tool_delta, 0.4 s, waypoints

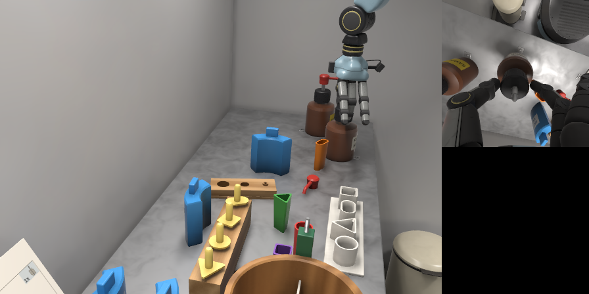R 394 460 1279, 0 100 1, -2 1 -100, 61, tips 0 -43 177, 30 125 157, 0 41 178, -30 125 157. Base. Camera 623, 0 42 91, 100 -1 0

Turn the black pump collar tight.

R500500499500500500488t500506500i500499501m500494500r500500500 B500500500
